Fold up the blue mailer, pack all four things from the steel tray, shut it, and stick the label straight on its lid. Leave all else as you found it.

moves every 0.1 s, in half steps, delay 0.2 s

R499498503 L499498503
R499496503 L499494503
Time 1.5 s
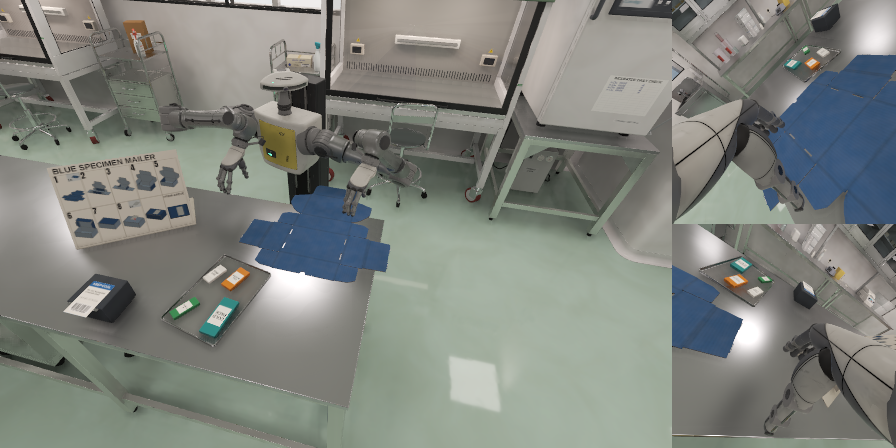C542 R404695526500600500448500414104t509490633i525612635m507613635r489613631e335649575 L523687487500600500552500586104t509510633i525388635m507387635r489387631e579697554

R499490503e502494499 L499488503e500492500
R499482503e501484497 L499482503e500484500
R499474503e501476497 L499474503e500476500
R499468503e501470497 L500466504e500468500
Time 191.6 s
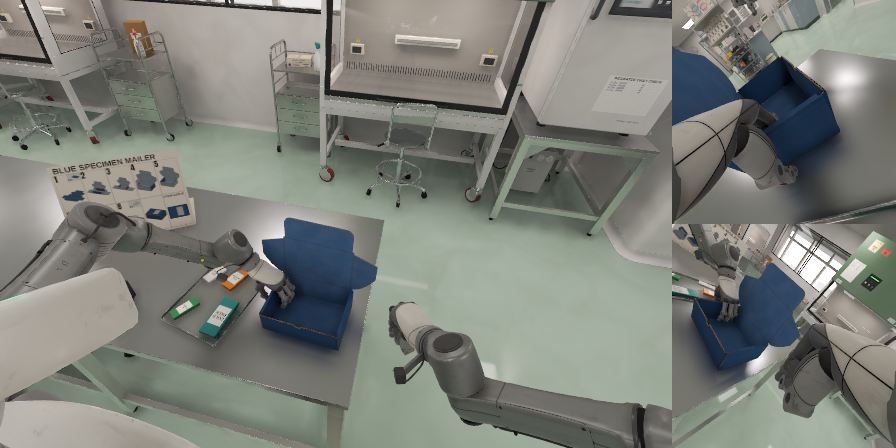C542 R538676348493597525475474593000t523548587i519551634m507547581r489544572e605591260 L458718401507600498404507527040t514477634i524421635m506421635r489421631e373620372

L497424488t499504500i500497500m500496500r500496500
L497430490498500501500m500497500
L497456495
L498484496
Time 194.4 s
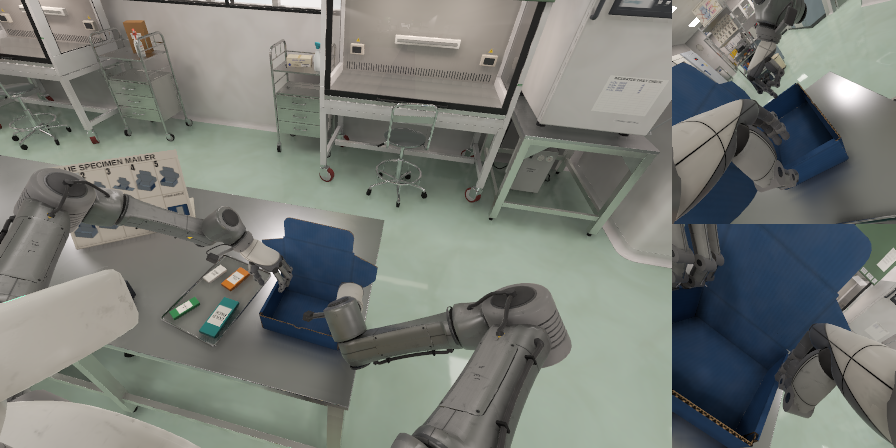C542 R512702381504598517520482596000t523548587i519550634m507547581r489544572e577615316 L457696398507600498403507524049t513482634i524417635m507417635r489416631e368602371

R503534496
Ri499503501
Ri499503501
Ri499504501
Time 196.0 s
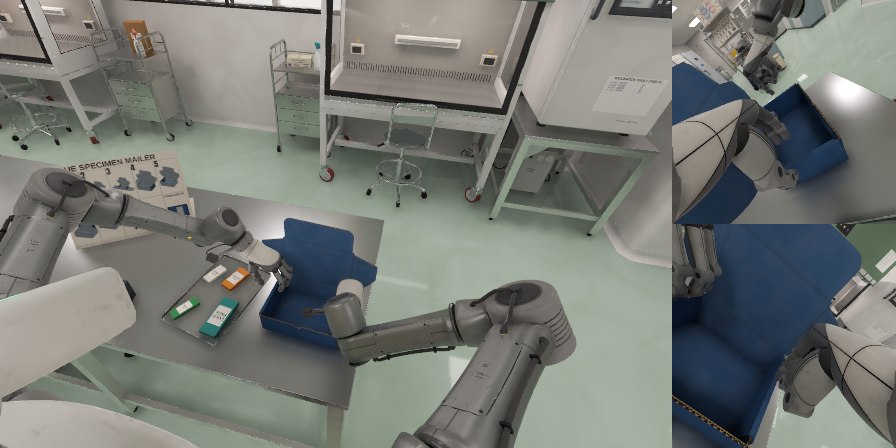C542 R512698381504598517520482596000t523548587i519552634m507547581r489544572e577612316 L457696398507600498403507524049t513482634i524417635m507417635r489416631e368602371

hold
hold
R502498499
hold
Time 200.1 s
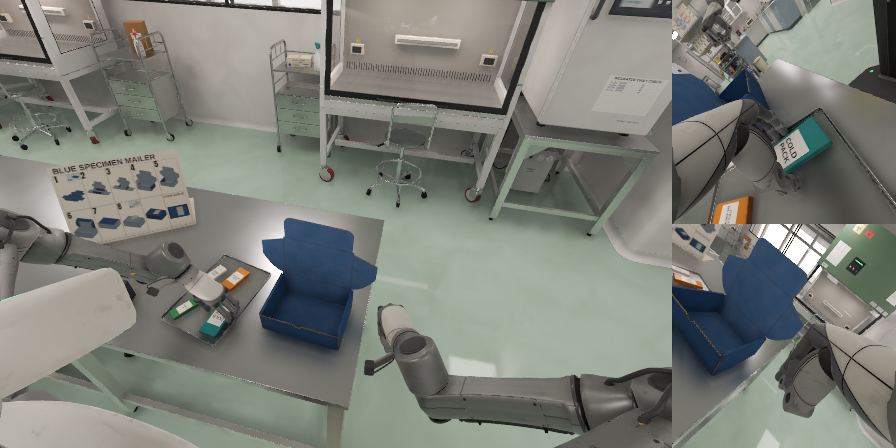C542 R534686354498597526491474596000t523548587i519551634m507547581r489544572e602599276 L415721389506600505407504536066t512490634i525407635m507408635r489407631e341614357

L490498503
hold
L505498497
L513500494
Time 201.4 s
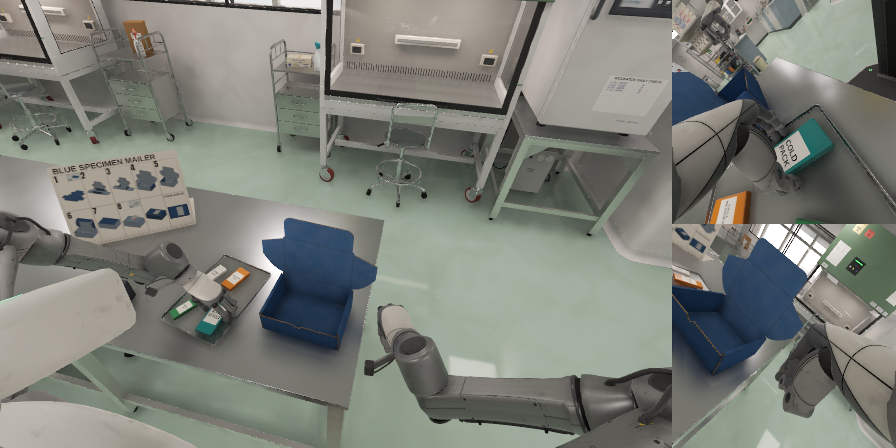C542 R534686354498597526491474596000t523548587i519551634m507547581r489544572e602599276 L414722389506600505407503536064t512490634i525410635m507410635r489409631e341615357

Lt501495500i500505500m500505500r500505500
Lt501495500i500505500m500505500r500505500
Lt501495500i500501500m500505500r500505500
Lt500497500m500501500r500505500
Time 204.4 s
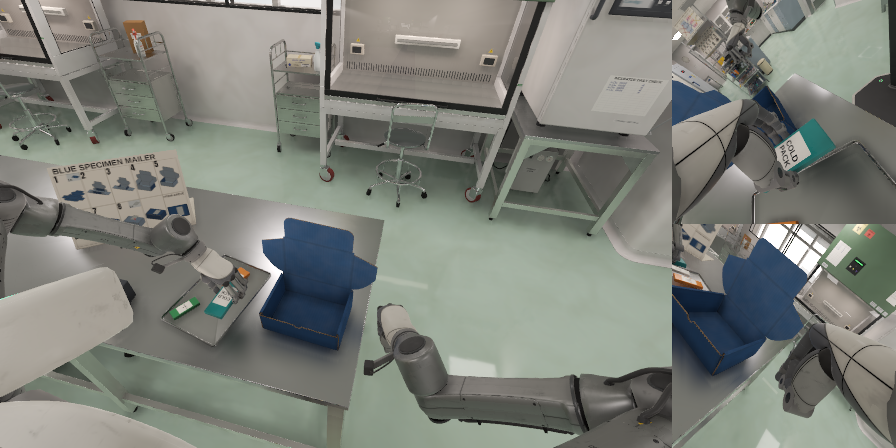C542 R533686354498597526492474596000t523548587i519551634m507547581r489544572e602599276 L430697389505600505406503535051t513485634i525418636m507417635r489418631e346598361

L604492494t501482497
L607494495502498499500t501482497
L607494495502496499500t501482498
L605494496t501482498
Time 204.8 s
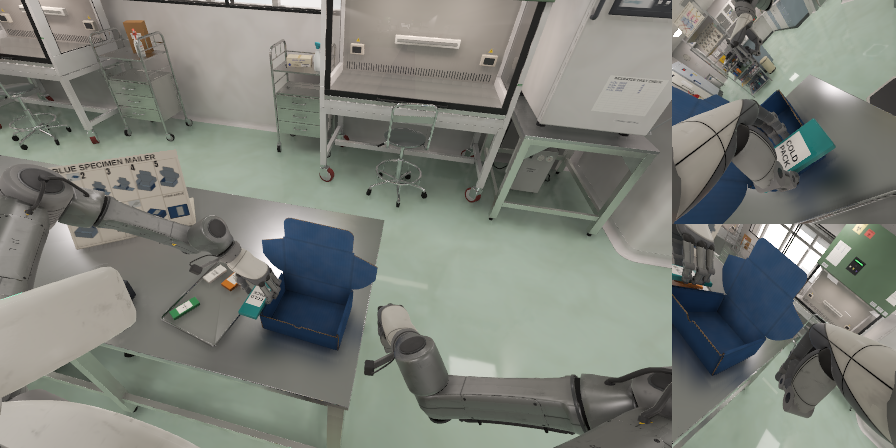C542 R534686354498597526492474596000t523548587i519551634m507547581r489544572e602599276 L453696388505600505406503533051t513485634i525418636m507417635r489418631e362598369

L605492496499498498500t501482498
L604494494499496498500t501481497
L598502495t501481497
L582516496t501481497
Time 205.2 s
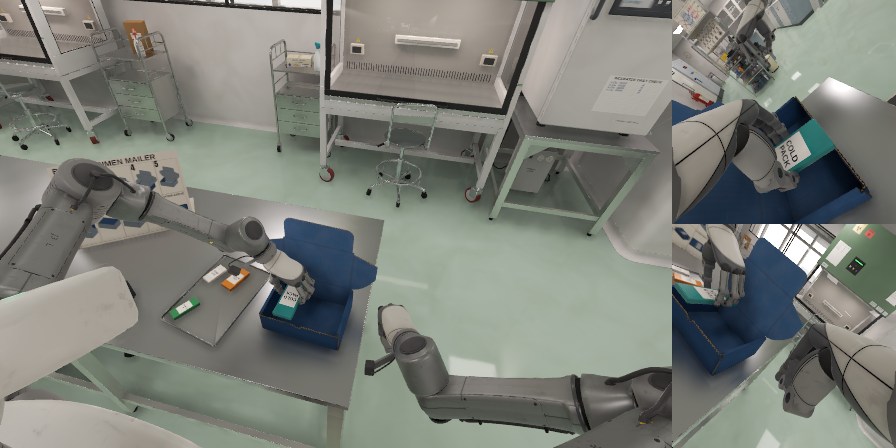C542 R534686354498597526492474596000t523548587i519551634m507547581r489544572e602599276 L477695388505600505405503531051t513485634i525418636m507417635r489418631e382598375

L547552497t501482497i499510498
L513584498t501482497
L496590500t501482497
L494576501t501481497
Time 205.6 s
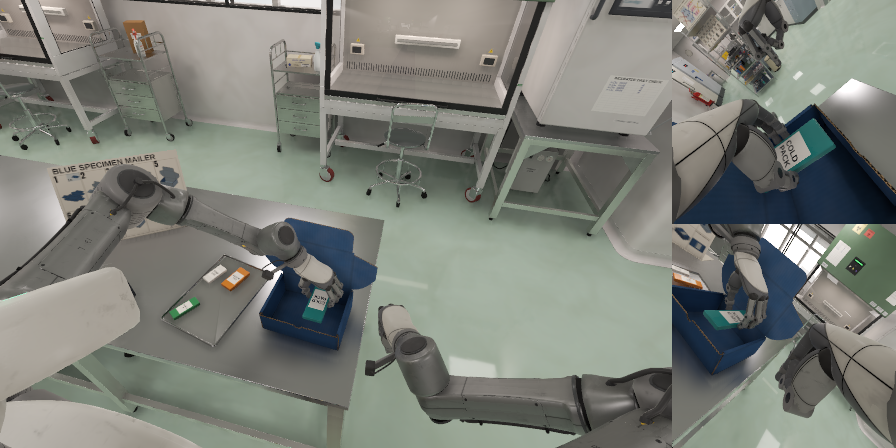C542 R534686354498597526492474596000t523548587i519551634m507547581r489544572e602599276 L494701387505600505405503530051t513485634i525418636m507417635r489418631e399604376

L496560497t501481497
L496546497t501481497
L496524497502498499500t501482497
Lt500482497
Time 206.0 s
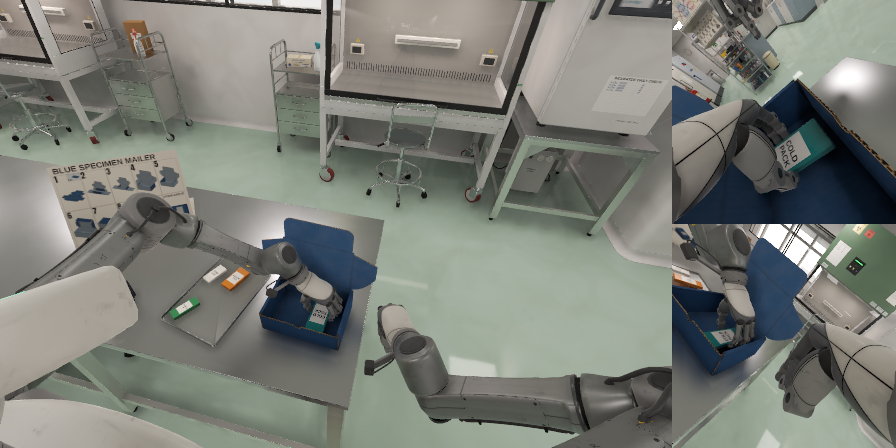C542 R534686354498597526492474596000t523548587i519551634m507547581r489544572e602599276 L494718388505600505405504530051t513485634i525418635m507417635r489418631e401619375

Lt500482497
Lt500481498
L499498498t500481498
Lt500481497
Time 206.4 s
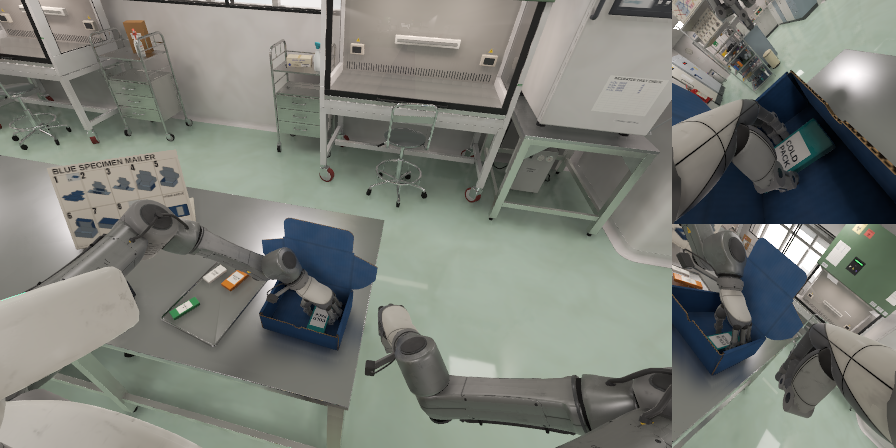C542 R534686354498597526492474596000t523548587i519551634m507547581r489544572e602599276 L494722387505600505404504529051t513485634i525418635m507417635r489418631e401622375

Lt500491499i500505499m500503499r500501500
Lt500500499i500501500m500501500r500501500
Li500499500m500499500r500499500
Lt500500499
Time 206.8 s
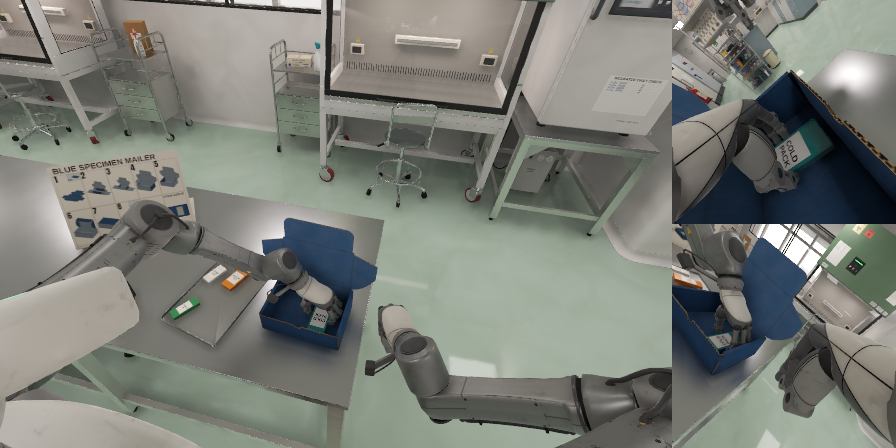C542 R534686354498597526492474596000t523548587i519551634m507547581r489544572e602599276 L494722387505600505404504529052t513486634i525418635m507417635r489418631e401622375

Lt500500501i500499500m500498500r500498500
Lt500501501i500499500r500498500
Lt499504500i500495500m500495500r500495500
Lt500502500i500494500m500495500r500494500
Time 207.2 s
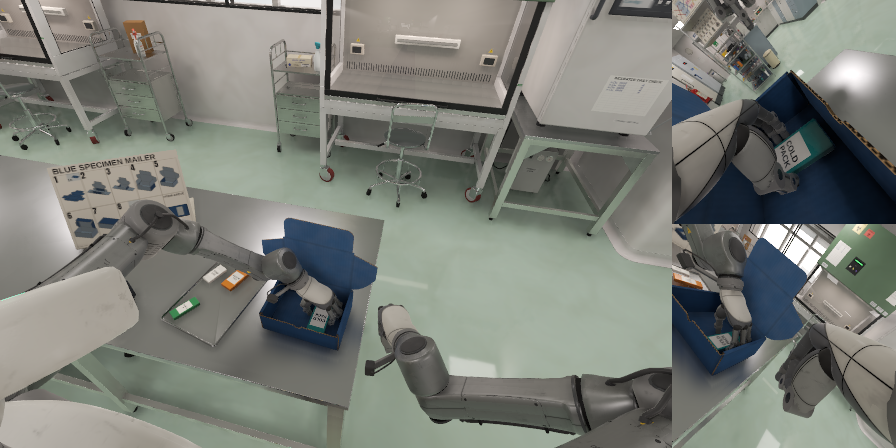C542 R534686354498597526492474596000t523548587i519551634m507547581r489544572e602599276 L494722387505600505404504529056t512488634i525416635m507416635r489416631e401622375

Lt500501500i500496500
Lt500498500
hold
hold
hold
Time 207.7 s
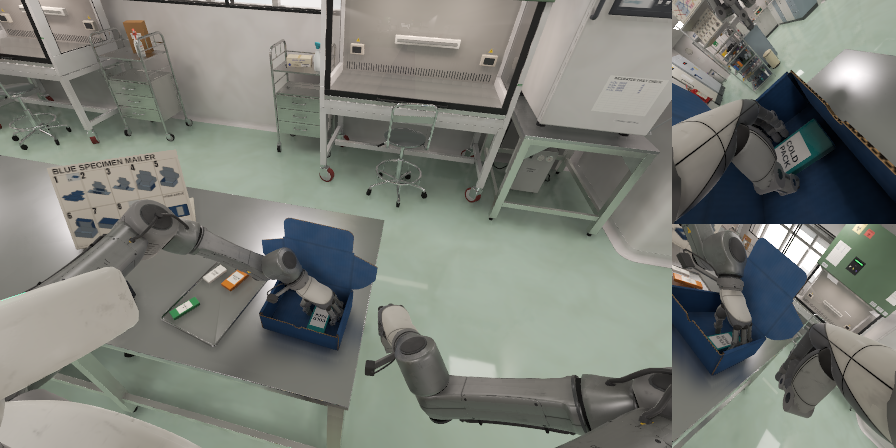C542 R534686354498597526492474596000t523548587i519551634m507547581r489544572e602599276 L494722387505600505404504529062t512488634i525411635m507411635r489410631e401622375

hold
L496498500
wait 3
L496454497
L496410497
L499392498
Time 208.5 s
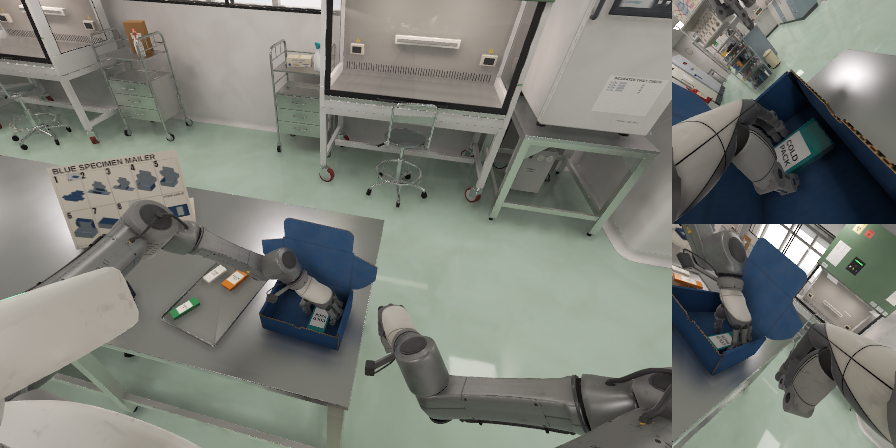C542 R534686354498597526492474596000t523548587i519551634m507547581r489544572e602599276 L494722388505600505404504529062t512488634i525411635m507411635r489410631e401622375

L495398498
L471422505500502500500
L444450514500504500500
L418476519498506501500
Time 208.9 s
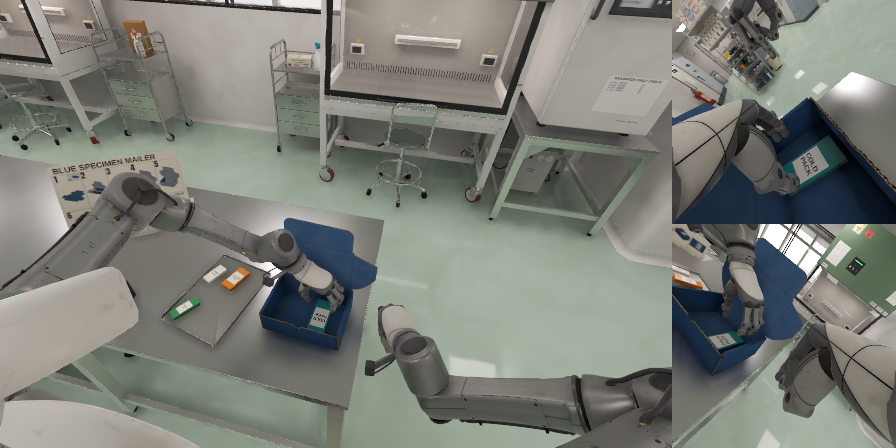C542 R534686354498597526492474596000t523548587i519551634m507547581r489544572e602599276 L494701387506600506404504529061t512488634i525411635m507411635r489410631e398604376

L404492522498506501500
L398500523498506501500
L399500524500506500500i500499500
L399500524500506500500
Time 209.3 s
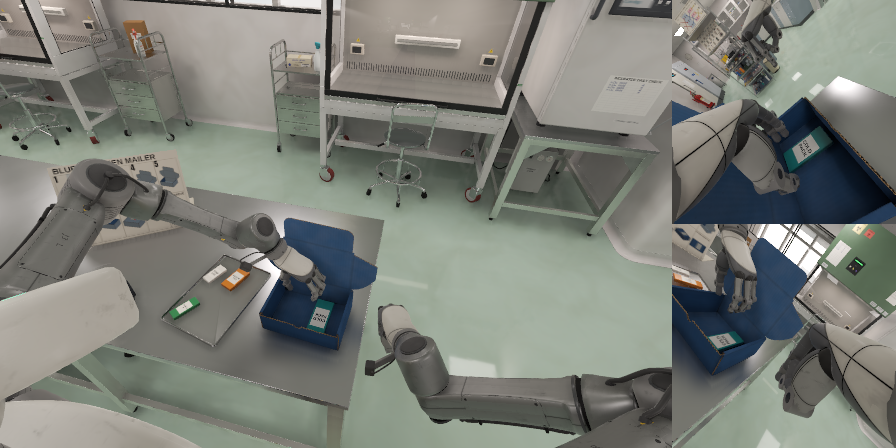C542 R534686354498597526491474596000t523548587i519551634m507547581r489544572e602599276 L478695391506600506406503533061t512488634i525411635m507411635r489410631e384599375

L399500524498506501500
L398500523498506501500
L398500523500506500500
L399500524501506502500
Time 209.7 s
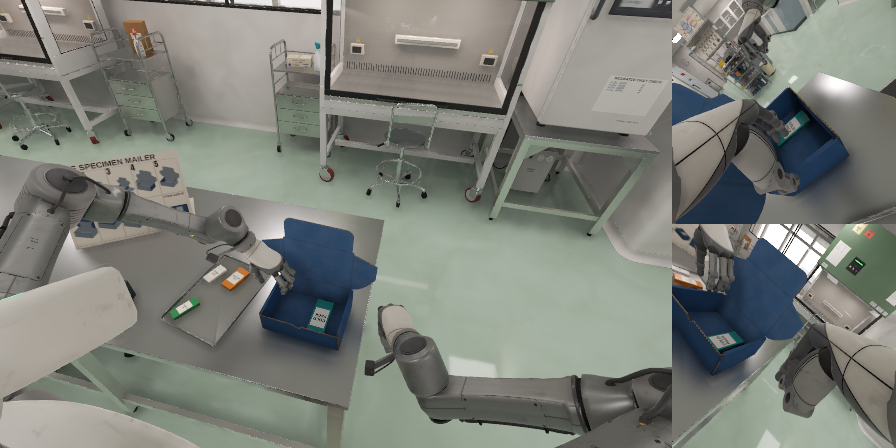C542 R534686354498597526492474596000t523548587i519551634m507547581r489544572e602599276 L456695397506600505407504537062t512488634i525410635m507411635r489410631e367600371

L399498524499506503500
L400500524
L407500527500506500500
L439506554500512500500e512518507
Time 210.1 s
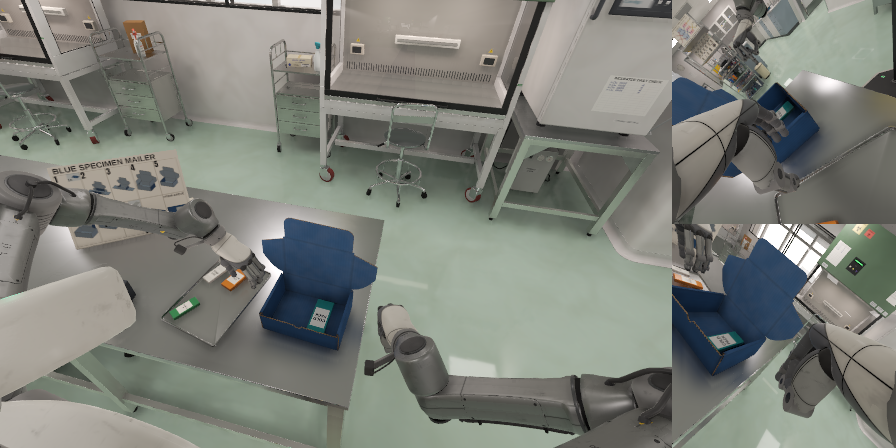C542 R534686354498597526491474596000t523548587i519551634m507547581r489544572e602599276 L434695402506600505409504541062t512488634i525410635m507411635r489410631e354600365

L473510582499518503500
L497514590499520503500
L503514581501518502500
L504514545
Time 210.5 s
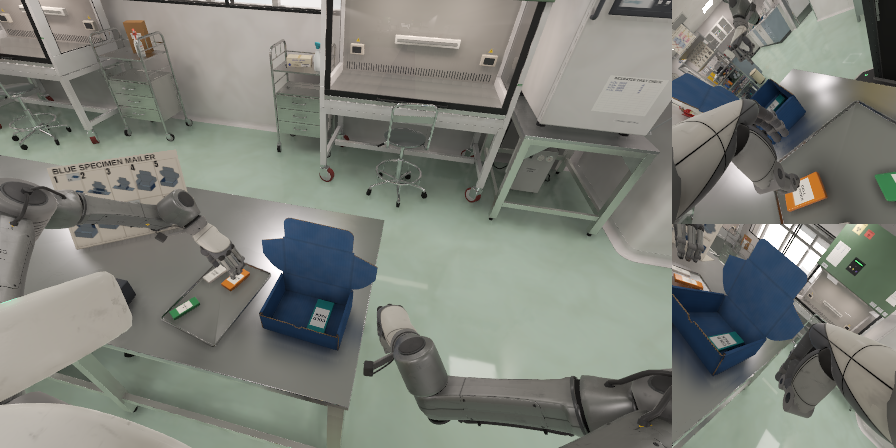C542 R533685353498597526491474596000t523548587i519551634m507547581r489544572e602600276 L419696414507600504413505549062t512488634i525410635m507411635r489410631e355604366

L503512512
hold
L500500496
L499500498501502502500
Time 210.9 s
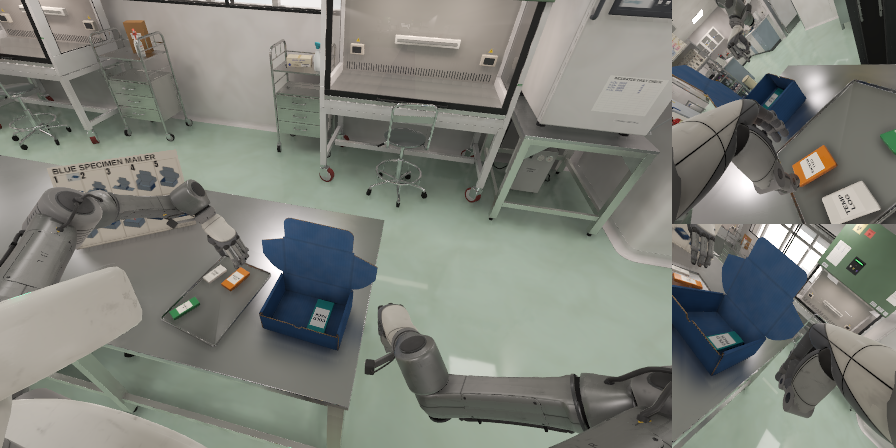C542 R534686354498597526491474596000t523548587i519551634m507547581r489544572e602599276 L420699425508600503417505556062t512488634i525410635m507411635r489410631e366613370

hold
L502498499
hold
hold
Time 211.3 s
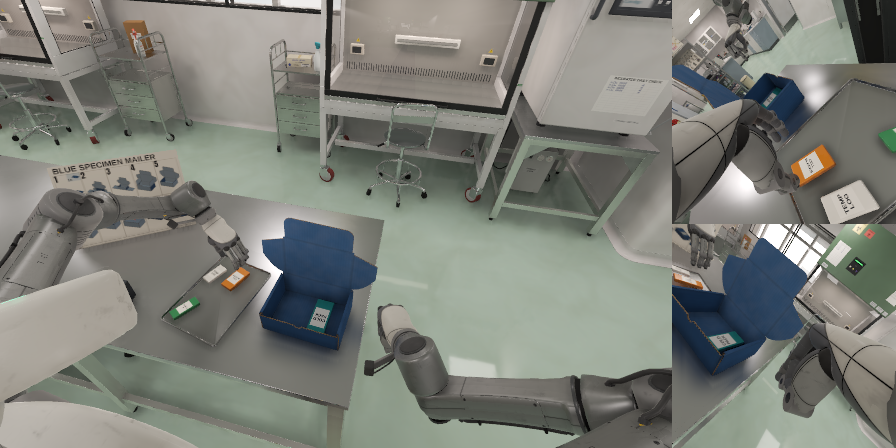C542 R534686354498597526492474596000t523548587i519551634m507547581r489544572e602600276 L420700425507600504418504557062t512488634i525410635m507411635r489410631e366613371

hold
L500498496
hold
hold
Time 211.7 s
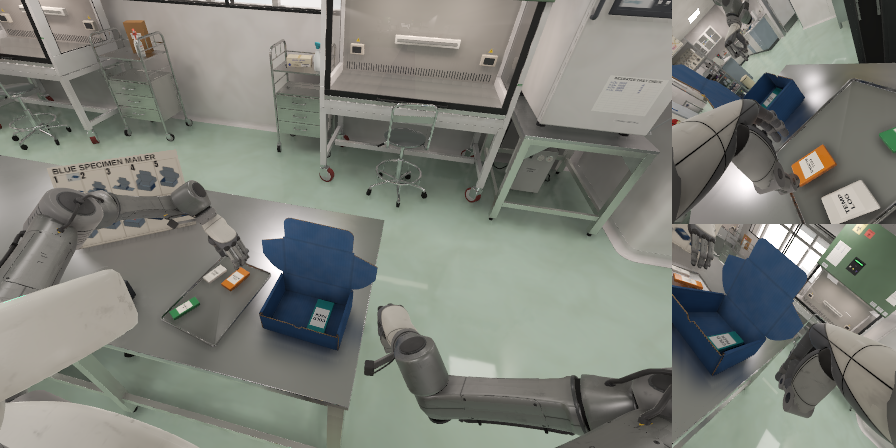C542 R534686354498597526492474596000t523548587i519551634m507547581r489544572e602599276 L420700425507600504418503557062t512488634i525410635m507411635r489410631e366613371

L501536497
L501572497
L500580496
L501566497502498499500
L501554497
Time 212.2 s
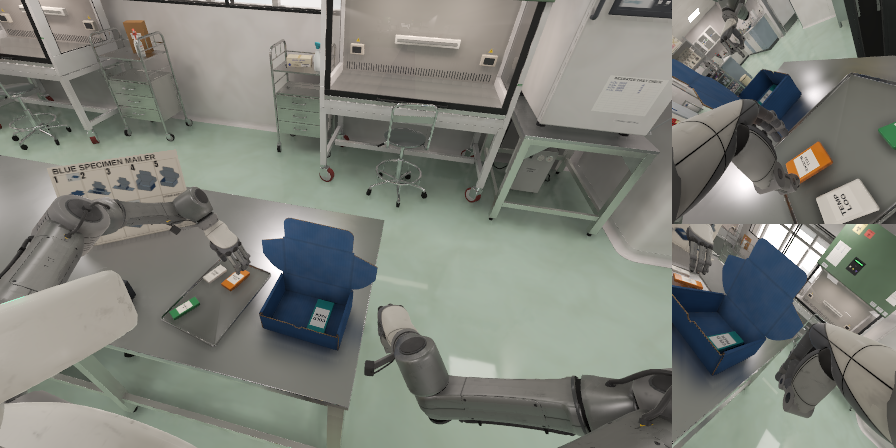C542 R534686354498597526492474596000t523548587i519551634m507547581r489544572e602600276 L420708425507600503418504557062t512488634i525410635m507411635r489410631e369619371

L500542496
L498524496
L498506496
hold
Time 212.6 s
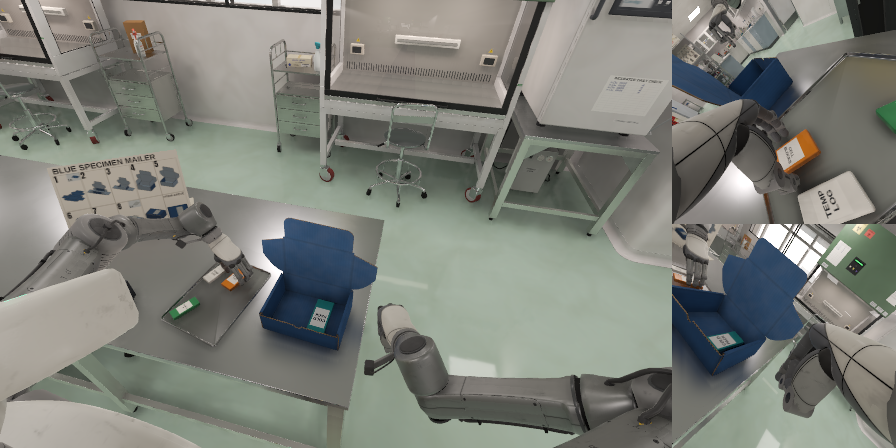C542 R534686354498597526491474596000t523548587i519551634m507547581r489544572e602599276 L420721425507600503417504556062t512488634i525410635m507411635r489410631e373630370

hold
Lt500498500i500502500m500502500r500502500
Lt501495500i500505500m500505500r500505500
Li500505500m500505500
Lt501495500i500505500m500505500r500505500
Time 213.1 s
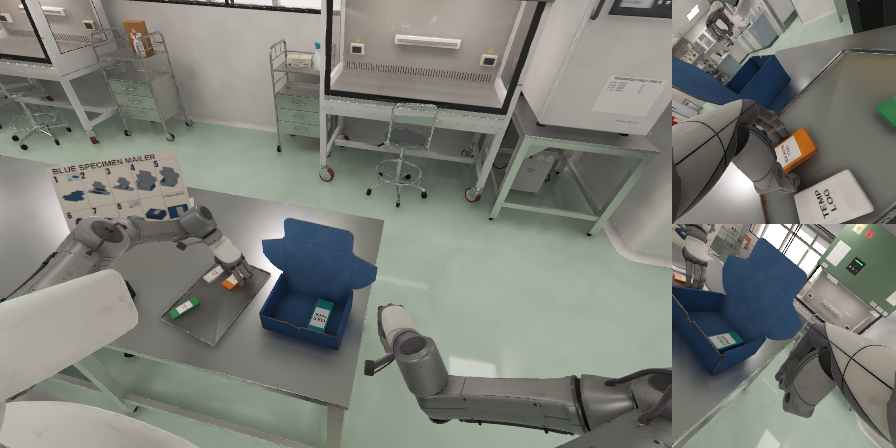C542 R534686354498597526492474596000t523548587i519551634m507547581r489544572e602600276 L420722425507600504417504556061t512488634i525410635m507411635r489410631e373630370

Lt501496500i500505500m500505500r500505500
Lt501496500i500505500m500505500r500505500
Lt501496500i500505500m500505500r500505500
Li500505500m500505500r500505500
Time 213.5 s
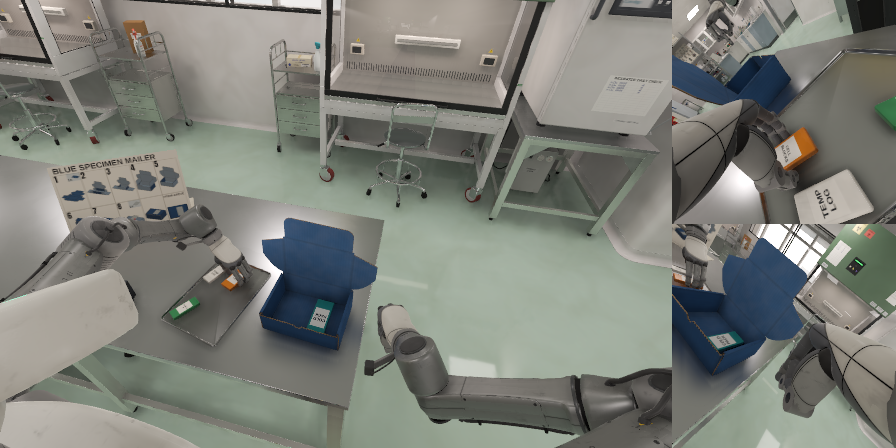C542 R534686354498597526491474596000t523548587i519551634m507547581r489544572e602600276 L420722425507600504417503556049t513483634i525417635m507418636r489417631e373630370

Lt500501500i500505500m500501500r500505500
Lt500496500i500501500m500501500r500505500
Lt501489499i499503499m500502499r500503500
Lt502481497i499506498m500505498
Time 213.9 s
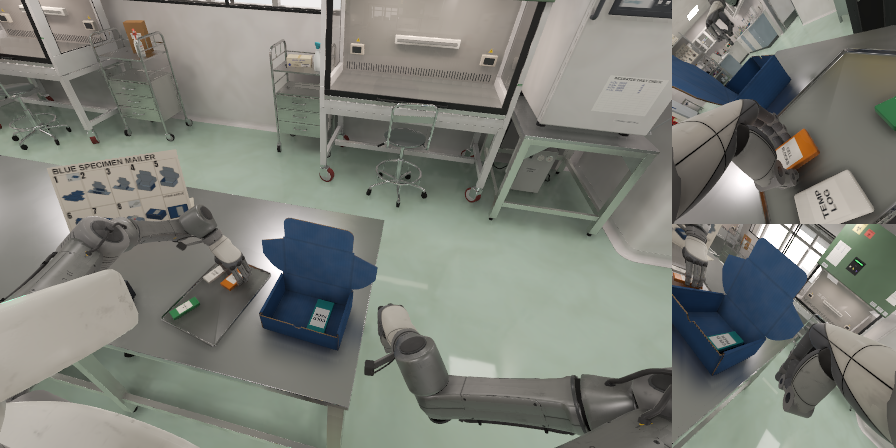C542 R534686354498597526491474596000t523548587i519551634m507547581r489544572e602599276 L420722425507600504417504556044t513482634i525422636m507422636r489423632e373630370

Lt501481497i499508498r500503499
Lt501481496i499510498m499506498
Lt501482497
L501486497t501482497
L499462498t501482497m500506499
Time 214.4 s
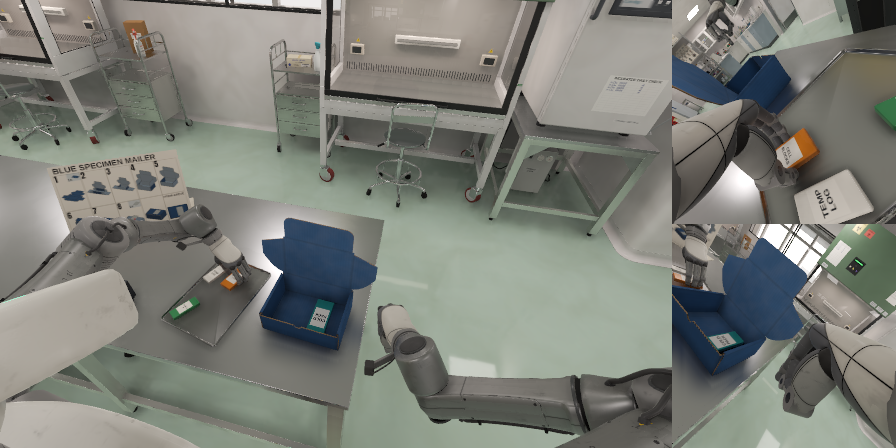C542 R534686354498597526491474596000t523548587i519551634m507547581r489544572e602600276 L420722425507600504417503556041t514480634i524423635m507422635r489424632e373630370

L498438496t501482497
L500424496t501482497e486442507
L499416498t501482496
L499414498t501482496
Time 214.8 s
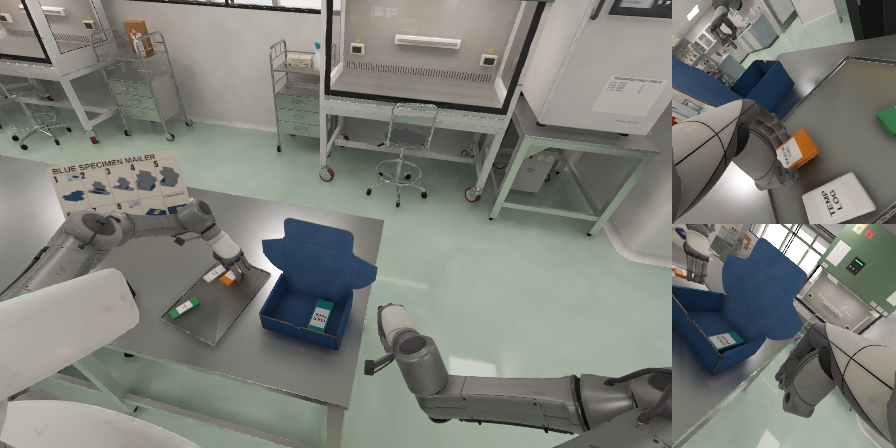C542 R534686354498597526491474596000t523548587i519551634m507547581r489544572e602600276 L420715425507600504417503556041t514480634i524423635m506423636r489424631e370624370

L500434496t501482496
L499466498t501482496
Lt500482497i500509498
Lt500482497
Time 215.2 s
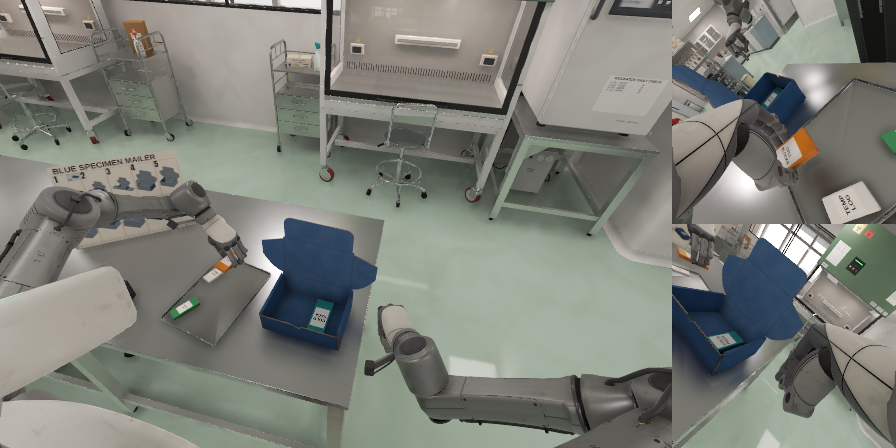C542 R534686354498597526492474596000t523548587i519551634m507547581r489544572e602599276 L420698425507600505417503556041t514480634i524423635m506423636r489425631e365611370

Lt500482497
L500498496t500482496
L501496488t500482496
L500492453500490500500t500482496r500501500
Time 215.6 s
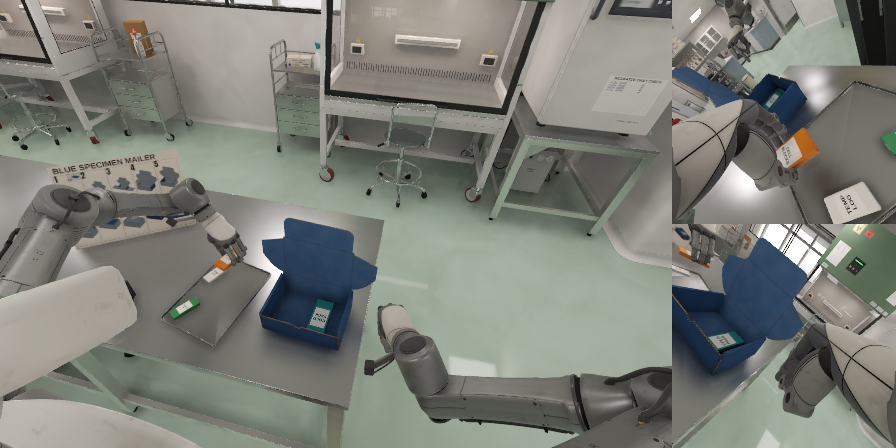C542 R534686354498597526492474596000t523548587i519551634m507547581r489544572e602599276 L420697425507600504417504556041t514480634i525423635m506422636r489425631e365611370

L502488417500482500500t500482497
L511484404500480500500t500482497
L529486413499482498500t500482497
L562492439499486498500t500482497
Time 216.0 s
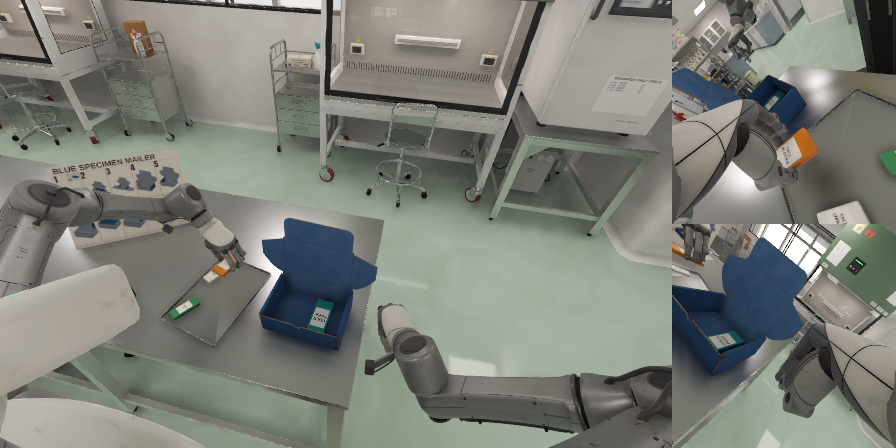C542 R534686354498597526491474596000t523548587i519551634m507547581r489544572e602599276 L421696416506600505414503550041t514480634i525423635m507422636r489425631e356605367

L590496466499490498500t500482497
L601498476499492498500t500482497e552496526
L603498475499494498500t500482497
L602496473500494500500t500482496
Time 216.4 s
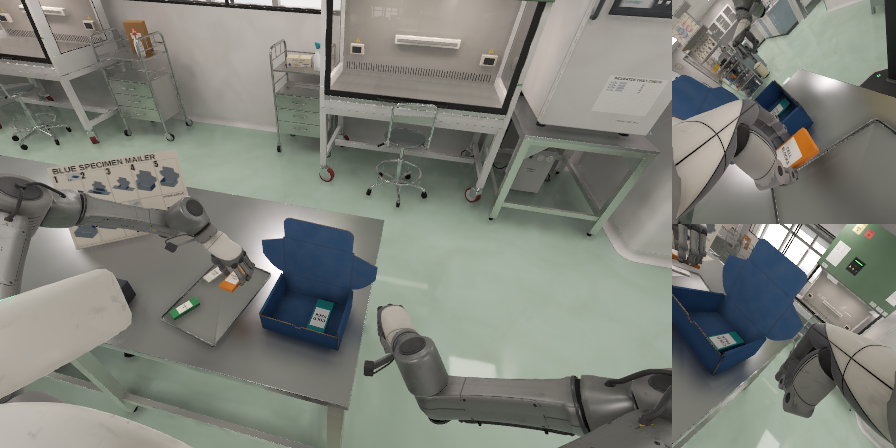C542 R533685354498597526492474596000t523548587i519551634m507547581r489544572e602599276 L433694403506600505408503540041t514480634i525423635m507422636r489425631e353600365

L602496471500492500500t500482496
L601496474502492499500t500482496
L597500475501492497500t500482497
L589510477501494497500t500482497
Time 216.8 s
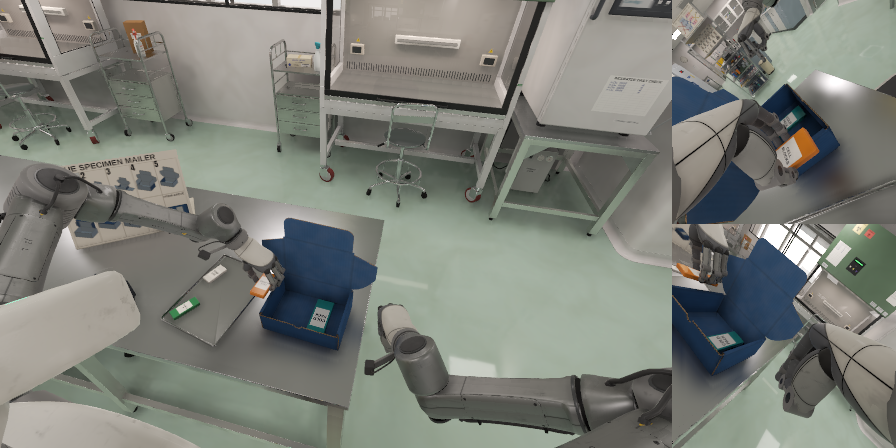C542 R534686354498597526491474596000t523548587i519551634m507547581r489544572e602600276 L455695397505600505406503535041t514480634i525422635m507422636r489425631e367599371

L575526480502494499500t500482497
L543556488t500482497
L512584497t499482496
L496588497t499482496
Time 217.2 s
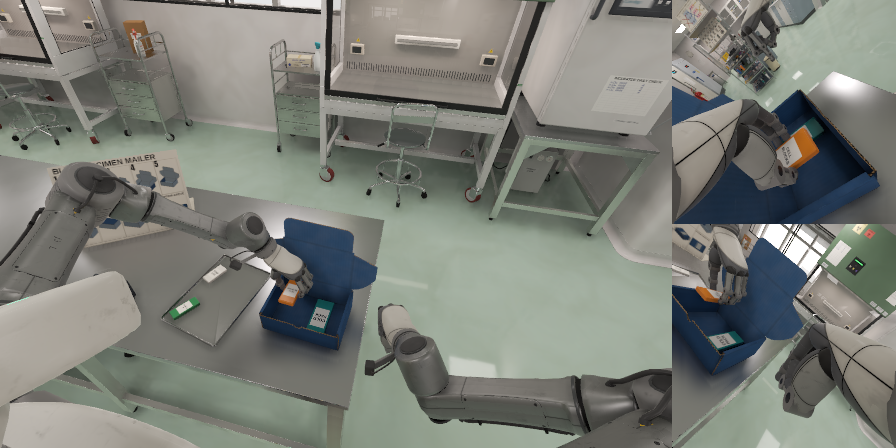C542 R534686354498597526492474596000t523548587i519551634m507547581r489544572e602600276 L475698393505600506405503530041t514480634i525422635m507422636r489425631e382601375

L495574498t499482496
L496558497t499482497
L497544499t499482497
L499524498t499482497
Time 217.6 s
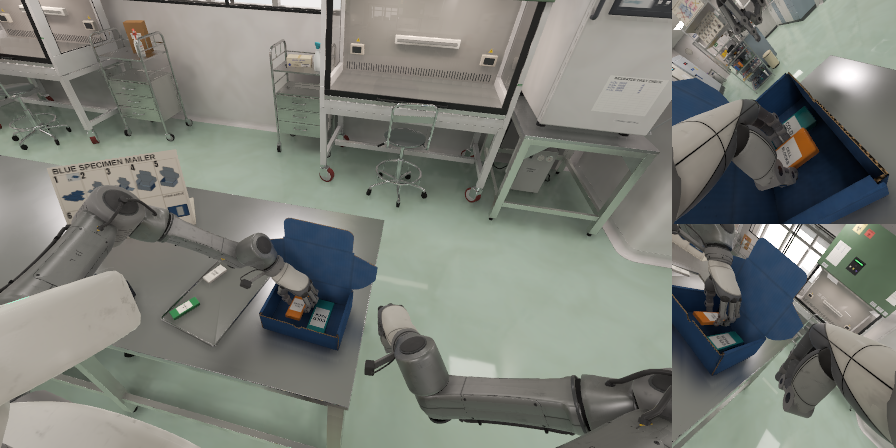C542 R534686354498597526491474596000t523548587i519551634m507547581r489544572e602600276 L477715393505600505405503530041t514480634i525422635m507422636r489425631e386615375

Lt499482496
Lt499482496
Lt499482496
Lt499486497i499507499m500505498
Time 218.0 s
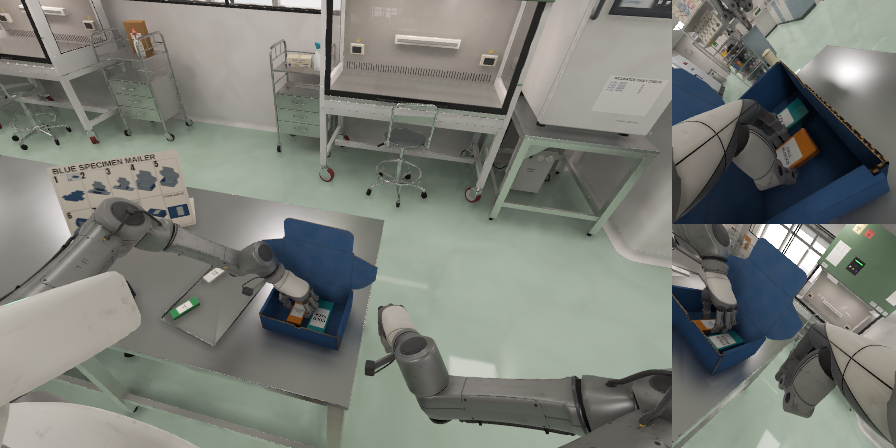C542 R534686354498597526492474596000t523548587i519551634m507547581r489544572e602600276 L477721393505600506405503530041t514480634i525423635m507422636r489425631e386621374

Lt500495500i500502500m500502500
Lt500501500i500499500m500499500r500499500
hold
Li500499500m500499500r500498500
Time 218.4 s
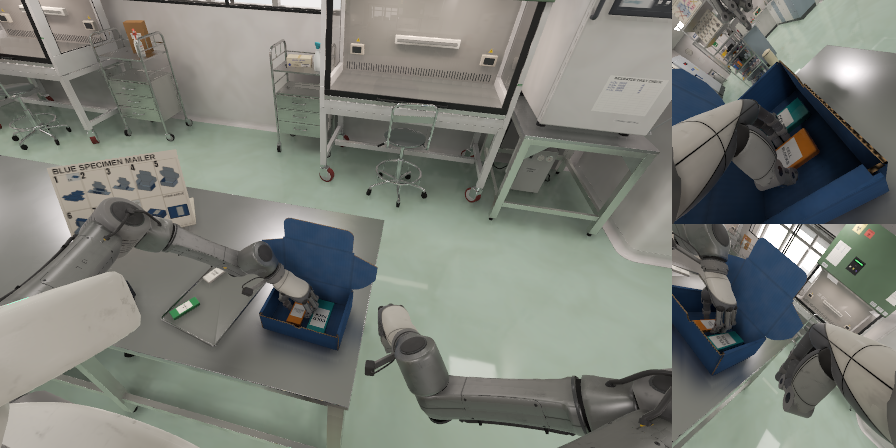C542 R534686354498597526492474596000t523548587i519551634m507547581r489544572e602600276 L477721393505600506405503530043t513481634i525422635m507422636r489425631e386621374

Lt500501500i500499500m500499500
Lt500503500i500497500m500497500r500496500
Lt499506500i500494500m500491500r500491500
Lt499504500i500494500m500489499r500490500
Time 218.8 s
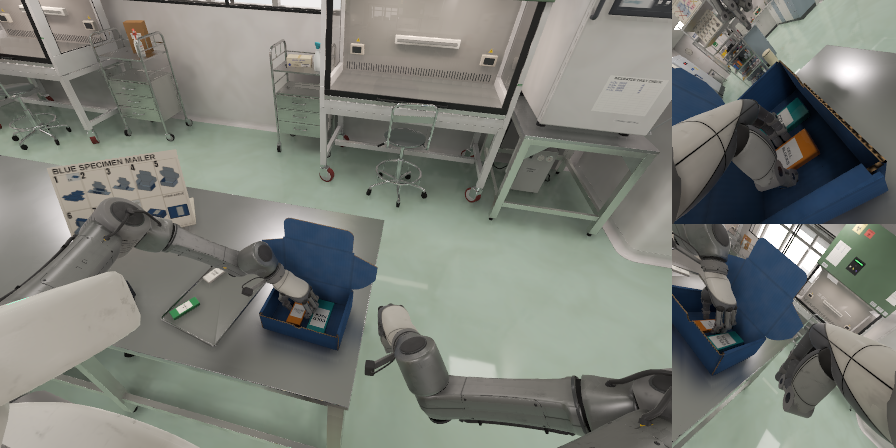C542 R534686354498597526491474596000t523548587i519551634m507547581r489544572e602600276 L477721393505600506405503530046t513482634i525420635m507420636r489423631e386621374

Lt500501500m500491499
Li500498500
hold
hold
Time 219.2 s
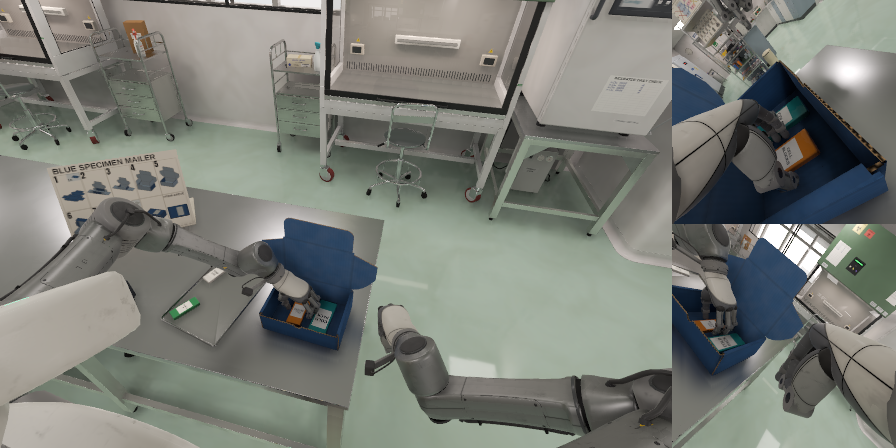C542 R534686354498597526492474596000t523548587i519551634m507547581r489544572e602600276 L477721393505600506405503530058t513486634i525414635m507410635r489413631e386621374

Lm500501500
hold
Lm500502500
Lm500503500
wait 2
L497500499
L496500500
hold
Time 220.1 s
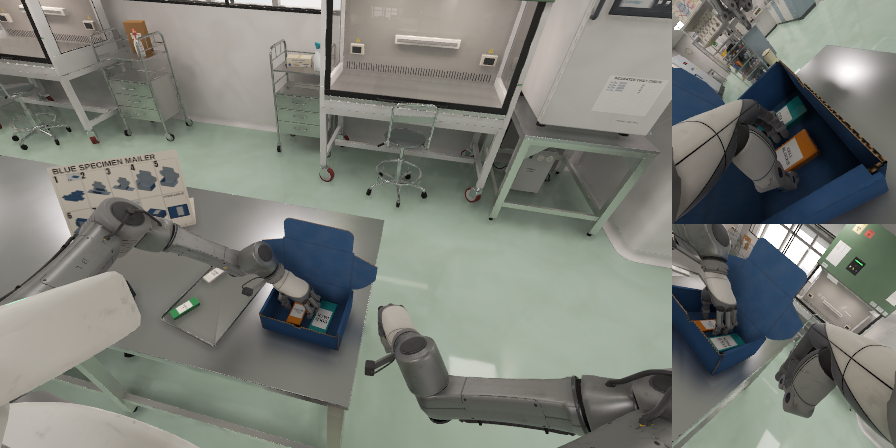C542 R534686354498597526492474596000t523548587i519551634m507547581r489544572e602600276 L477721393505600506405503530057t513486634i525413635m507412635r489413631e386621374

hold
hold
L499452498
L499404498
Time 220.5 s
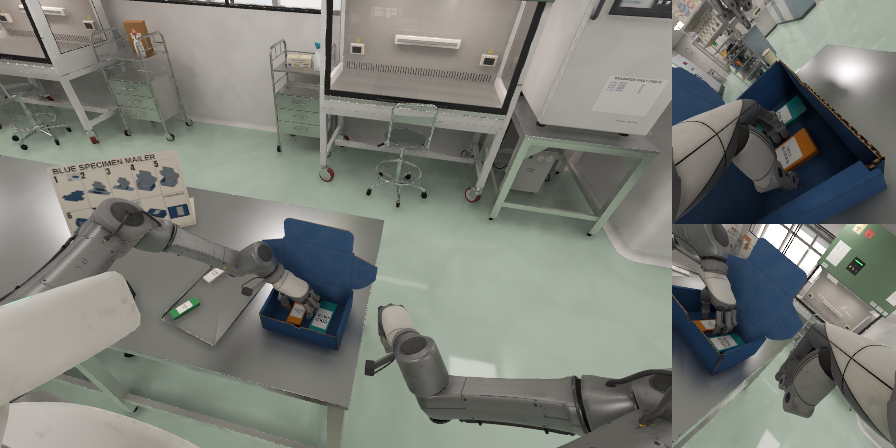C542 R534686354498597526492474596000t523548587i519551634m507547581r489544572e602600276 L477722393505600506405503530057t513486634i525413635m507412635r489413631e386621374

L499386498
L493394499498498501500t500502500i500498500m500498500r500498500
L462422505498492501500i500497500r500497500
L430456512499484498500i500498500r500498500
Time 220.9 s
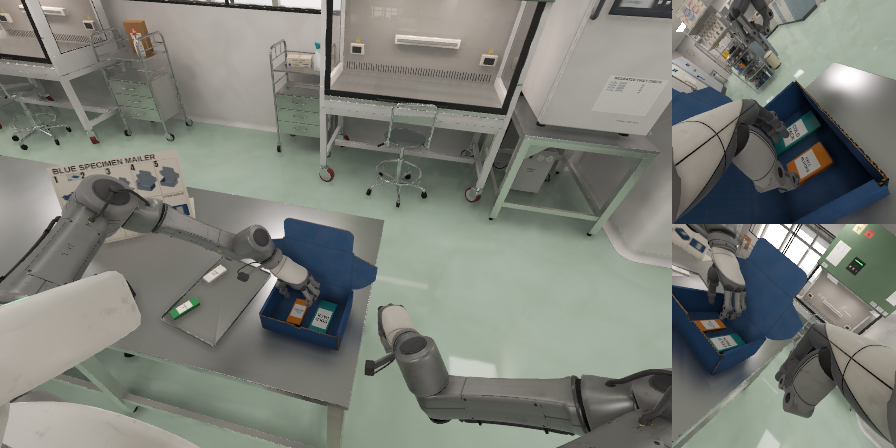C542 R534686354498597526492474596000t523548587i519551634m507547581r489544572e602600276 L477703393505600507404503529057t513486634i525413635m507412635r489412631e384607375

L406480517499480498500t499504500i500496500m500497500r500496500
L393492518498476501500t500502500i500499500m500499500r500499500
L391496517498474501500t499504500i500496500m500496500r500496500
L392498516500476500500t500501500i500498500m500498500r500499500
